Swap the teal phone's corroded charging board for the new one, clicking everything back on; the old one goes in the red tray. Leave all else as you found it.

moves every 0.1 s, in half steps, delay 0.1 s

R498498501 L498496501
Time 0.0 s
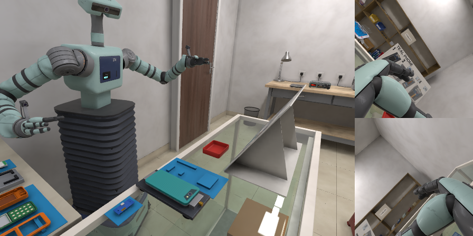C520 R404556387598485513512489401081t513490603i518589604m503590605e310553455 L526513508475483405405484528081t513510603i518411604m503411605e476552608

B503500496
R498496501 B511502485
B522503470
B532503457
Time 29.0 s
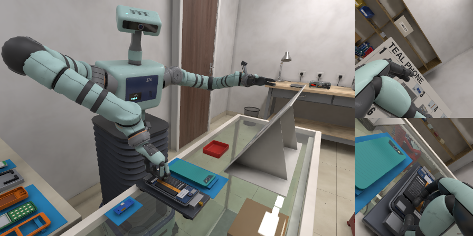C520 R484592368500600500580500440009t514524590i515554591m505537559e403507375 L589530455464483408409484539081t513510603i518411604m503411605e555554569

Rm500500497
R497496501
R497494501
R497492501m500501498
R497490501
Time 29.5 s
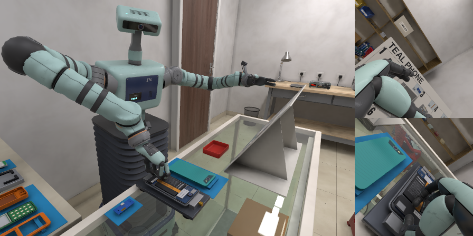C520 R484592368500600501580501440009t514524591i515554592m505537555e403507375 L589530454464483408409484539081t513510603i518411604m503411605e555554569

R497488501
hold
R497492501
R500492500
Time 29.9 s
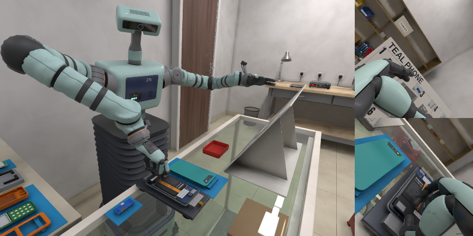C520 R484591368500600500580500440009t514524591i515553591m505538554e403507376 L589530455464483408409484539081t513510603i518411604m503411605e555554569

R500490500
R497486501
R497486503
R497488501
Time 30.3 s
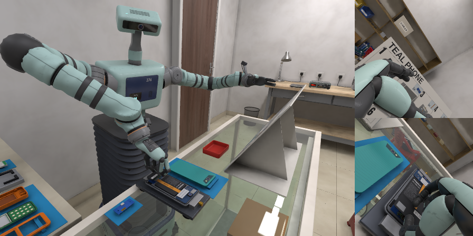C520 R484589368500600500580500440009t514524591i515553591m505538554e402506376 L589530455464483408409484539081t513510603i518411604m503411605e556554569

hold
hold
hold
R525498512
R555498523499502502500t501503499m500500501
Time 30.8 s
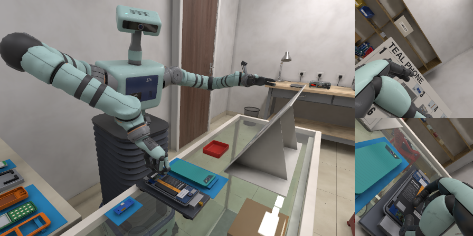C520 R484588368500600501580500440009t514524591i515553591m505538554e402505376 L589530455464483408409484539081t513510603i518411604m503411605e556554569

R580498531501502503500
R594498534i500496499
R591500535501502503500
R578506532m500500501e592508516
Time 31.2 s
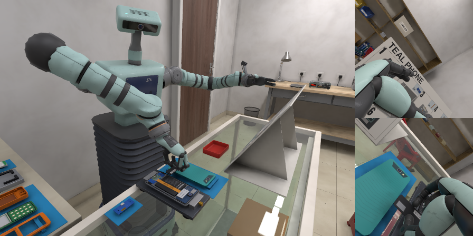C520 R500588374498600501579502439009t515524591i515553591m505538555e419505376 L589530455464483408409484539081t513510603i518411604m503411605e556554569

R552520522e568512513
R526532510e540524502
R507528503
R499520502
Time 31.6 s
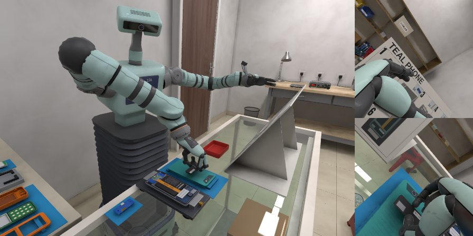C520 R513593379497600502579503438009t515524591i515553592m505538556e434508379 L589530455464483408409484539081t513510603i518411604m503411605e556554569

R497508501
hold
hold
R496500499t500503499m500499501
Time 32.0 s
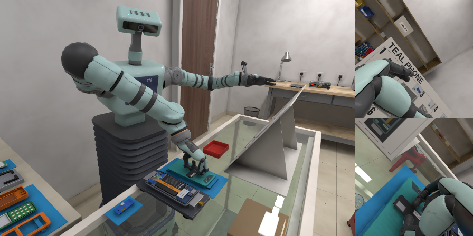C520 R513596379497600502579503438009t515523591i515553592m505538556e435510379 L589530455464483408409484539081t513510603i518411604m503411605e556554569

hold
Rt500501499i500499499m500499502
Rt499497500i499504500m500500504
Rt499495500i499507500m500500505
Rt499494500i499508500m500500504
hold
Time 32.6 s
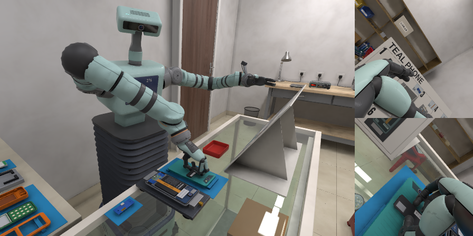C520 R513596379497600502579503438012t514521591i514556591m505536560e435510379 L589530455464483408409484539081t513510603i518411604m503411605e556555569

Rt500499500m500500501
Ri500502501
hold
hold
R496482499500502500500
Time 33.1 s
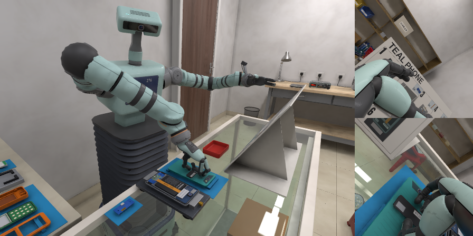C520 R513596379497600501579503438018t514518591i514561591m505536562e435510379 L589530455464483408409484539081t513510603i518411604m503411605e556554569

R496464494500506500500t499497500i499503500
R492460488500516500500t499496500i499504500
R489464483500526500500
R488478480500532500500t500498500i500501500
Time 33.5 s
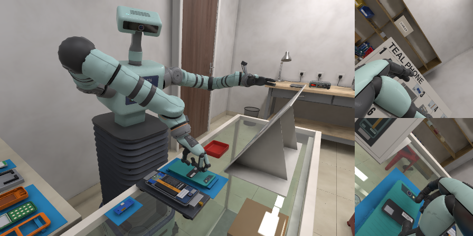C520 R512590377498600502573503432023t513515591i513565592m505536562e434506379 L589530455464483408409484539081t513510603i518411604m503411605e556554569

R489488479498534499500
R489494479498536499500
R489496479498536499500
R490496481499536502500
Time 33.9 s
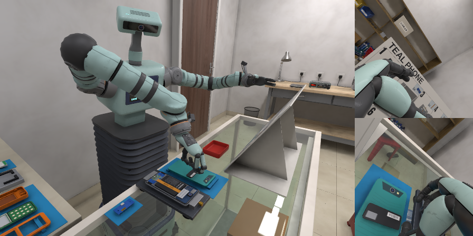C520 R511588372499600502552502415024t513514591i513565592m505536562e435504381 L589530455464483408409484539081t513510603i518411604m503411605e556554569

R488496480499536502500
R488496480498536499500
R489496479498536499500
R489496479498536499500
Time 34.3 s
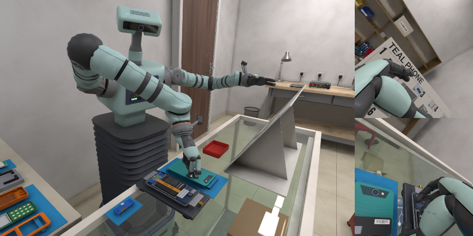C520 R509587368499600502527502404024t513514591i513565592m505536562e438504382 L589530455464483408409484539081t513510603i518411604m503411605e556554569

R489498479498536499500
R487496478498534499500
R489496479500534500500
R488496480500536500500
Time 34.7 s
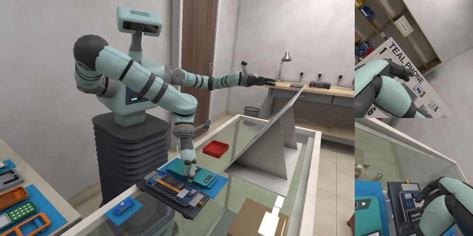C520 R507587363500600501500501400024t513514591i513565592m505536562e441505383 L589530455464483408409484539081t513510603i518411604m503411605e556554569

R488496480497536501500
R489496479497536501500
R489496479498536499500
R488498480498534499500
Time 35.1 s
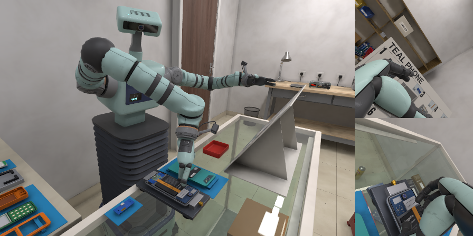C520 R505587358500600501473501404024t513514591i513565592m505536562e445506384 L589530455464483408409484539081t513510603i518411604m503411605e556554569

R486498480500534500500
R487496478500536500500
R488496480498534499500
R491496484498528499500
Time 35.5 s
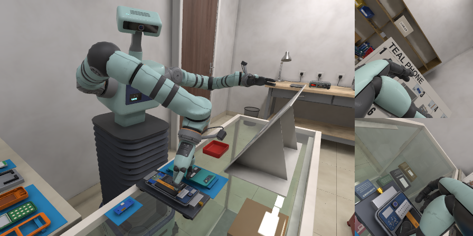C520 R503587353500600501448501415024t513514591i513565592m505536562e448509385 L589530455464483408409484539081t513510603i518411604m503411605e556554569

R494496489498520499500
R494496493500510500500
hold
R496498500
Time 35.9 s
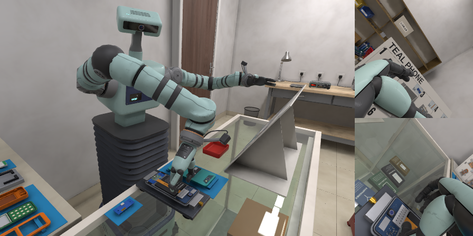C520 R502586351500600500438501422024t513514591i513565592m505536562e450510386 L589530455464483408409484539081t513510603i518411604m503411605e556554569

hold
R497500501
R498512499
R498526499
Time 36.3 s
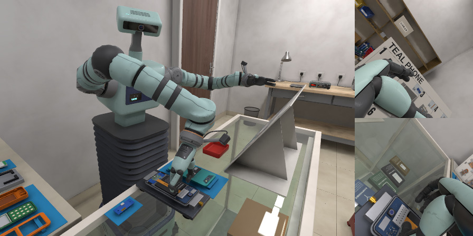C520 R502587351500600500438500422024t513514591i513565592m505536562e450511386 L589530455464483408409484539081t513510603i518411604m503411605e556554569

R498526499
R497518501
R497508501
R497500501
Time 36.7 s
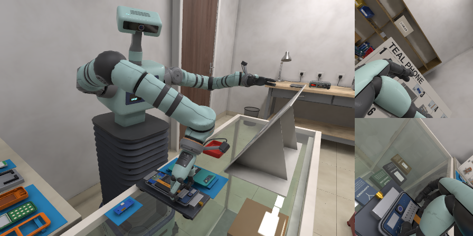C520 R502592351500600500438500422024t513514591i513565592m505536562e452514386 L589530455464483408409484539081t513510603i518411604m503411605e556554569

hold
Rt500503500i500497500
Rt501505500i501495500
Ri500497500
Ri500501500
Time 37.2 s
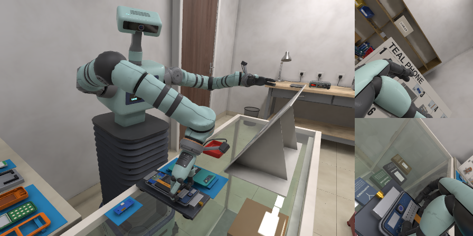C520 R502593351500600500438500422021t513516591i513564592m505536562e452514386 L589530455464483408409484539081t513510603i518411604m503411605e556554569

Rt499500499i500497499
Rt500501499i501495498m500500498
Rm500500497
Rt500503499i500496499
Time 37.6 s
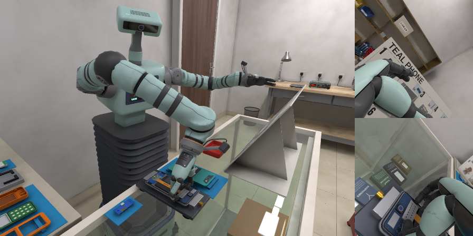C520 R502593351500600500438500422020t513517590i514562591m505536562e452514386 L589530455464483408409484539081t513510603i518411604m503411605e556554569

Ri500497500m500500497
Rt500503500
Rt500504500i500496500m500500497
Rt501505499i501495499
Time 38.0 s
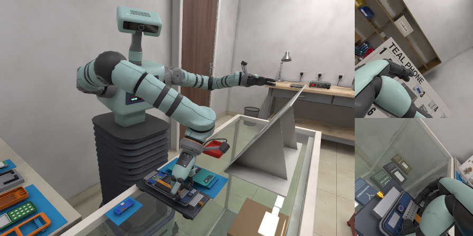C520 R502592351500600500438500422018t513518590i514560591m505536558e452514386 L589530455464483408409484539081t513510603i518411604m503411605e556554569

Rm500500497
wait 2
Rm500501498
R498496499
R498494499
R496492499
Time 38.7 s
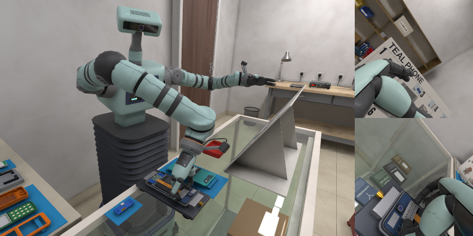C520 R502592351500600500438500422018t514518591i514560591m505537553e452514386 L589530455464483408409484539081t513510603i518411604m503411605e556554569

R496490499
R497490501
R497492501
R497490501
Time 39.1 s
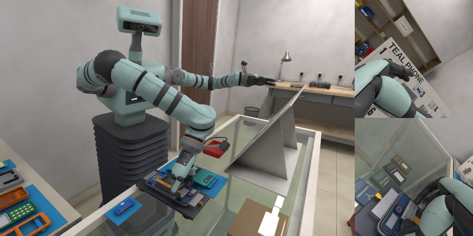C520 R502591351500600500438500422018t514518591i514559591m505537553e451514386 L589530455464483408409484539081t513510603i518411604m503411605e556554569

R496488500
R496488500
R497488501
R497488501
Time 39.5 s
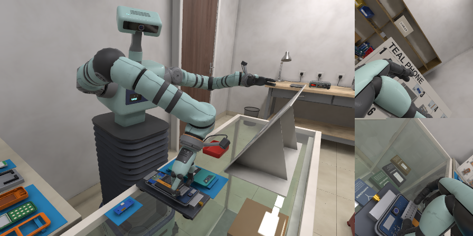C520 R502589351500600500438500422018t514518591i514559591m505537553e451512386 L589530455464483408409484539081t513510603i518411604m503411605e556554569

hold
hold
hold
R497496525498500499500
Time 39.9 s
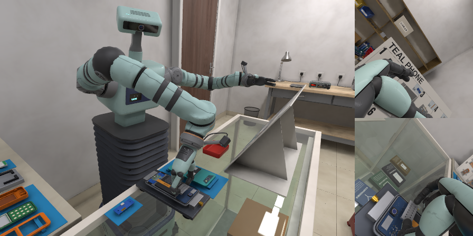C520 R502588351500600500438500422018t514518591i514559591m505537553e451512386 L589530455464483408409484539081t513510603i518411604m503411605e556554569

R498496551t499505498
R499496575497498497500
R499498592498498495500
R499498596498498495500t500504499
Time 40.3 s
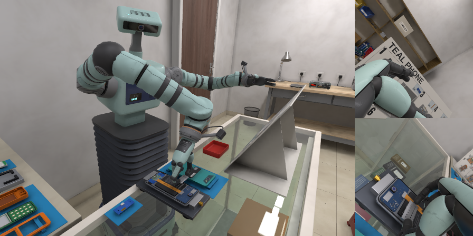C520 R503588364502600498439500421018t514518591i514560591m505537553e451508387 L589530455464483408409484539081t513510603i518411604m503411605e556554569

R500500594
R501506582499500497500m500500501
R499512564499500497500
R498522540
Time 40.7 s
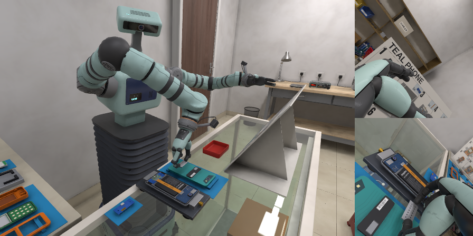C520 R503589382505600496439500420018t513518591i514560591m505537553e454505391 L589530455464483408409484539081t513510603i518411604m503411605e556554569

R497532518
R497528507
R497516503
R496506500501500498500
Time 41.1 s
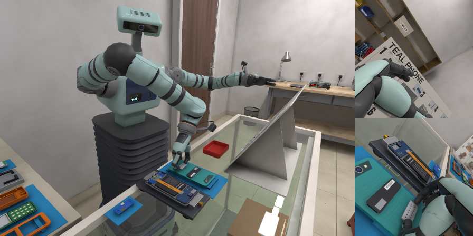C520 R503595386505600496439500420018t513518591i514560591m505538554e457509392 L589530455464483408409484539081t513510603i518411604m503411605e556554569

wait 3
Rt500503499i500497499
Rt500501500i500499500
Rt500499500i500501500
Rt500498500
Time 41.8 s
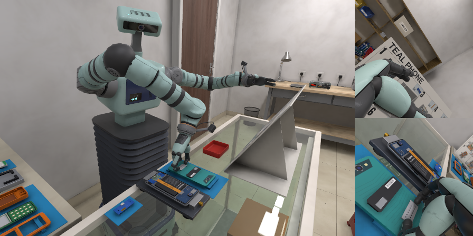C520 R503596387506600496439501420018t514518591i514560591m505538554e457509391 L589530455464483408409484539081t513510603i518411604m503411605e556554569

Rt500497500i500503500
Rt500497500i500503500
Rt499497500i499504500m500500502
Rm500499505
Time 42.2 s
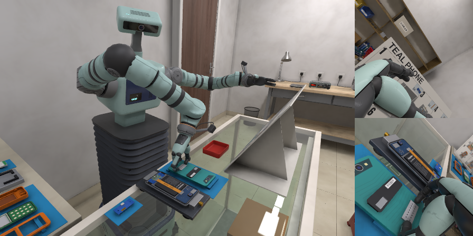C520 R503596386506600496439501420023t514515591i514563591m505537554e457510391 L589530455464483408409484539081t513510603i518411604m503411605e556554569

Rt500499500m500500505
R497498501m500500505
Rm500500504
hold
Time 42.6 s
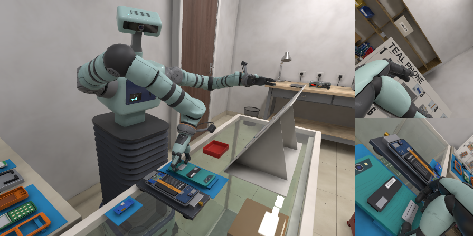C520 R503596387506600496439501420025t513513591i513565591m505537560e457510391 L589530455464483408409484539081t513510603i518411604m503411605e556554569

hold
R496478499
R490460492t500503499i500497500m500500501
R469458469501502503500t501508500i501492501
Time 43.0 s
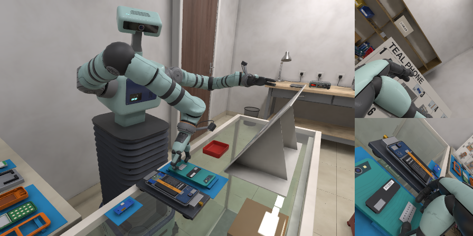C520 R503593386506600496440501420025t513513591i513565591m505537562e456508391 L589531455464483408409484539081t513510603i518411604m503411605e556554569

R447464443502504505500t500505500i500499500
R431476428504504506500t500503499i500498499m500500498
R429488423504506506500t500501500i501496500m499500500
R439494436502504505500m500500501
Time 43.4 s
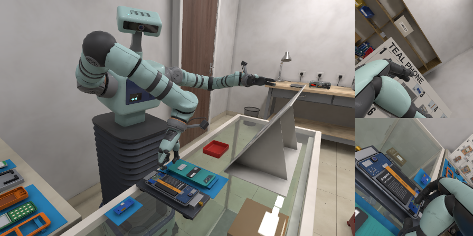C520 R491587374503600498438501422017t514519590i514561591m505537562e445502387 L589530455464483408409484539081t513510603i518411604m503411605e556554569

R456496453502502505500t501502500i501496500m500500501
R475496475501502503500t501503500i500497500
Rt501504500
Rt499500500i500499500
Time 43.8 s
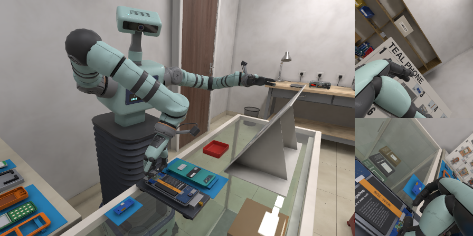C520 R484587365500600500436500423012t515522590i515555592m505537563e437501383 L589530455464483408409484539081t513510603i518411604m503411605e556554569

Rt500502499i501496499m500500498
R497500501t500499500i500499500m500500499
R497512501t500502499i500498499
R498526499500502500500t500501500i499502500m500500501
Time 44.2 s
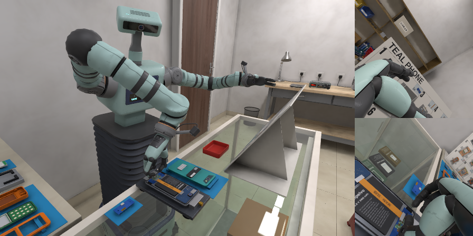C520 R484587365500600500436500423009t514523590i515553591m505537561e437502383 L589530455464483408409484539081t513510603i518411604m503411605e556554569

R498526499
R499518502t500500501
R497508501
hold
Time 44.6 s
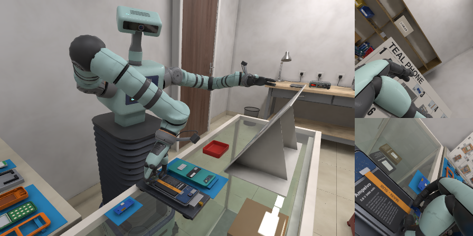C520 R484593365500600500435500424009t514524590i515555591m505537562e439505382 L589530455464483408409484539081t513510603i518411604m503411605e556554569

hold
Rt500503500i500498501
Rt500505500i500496501
Ri500495500
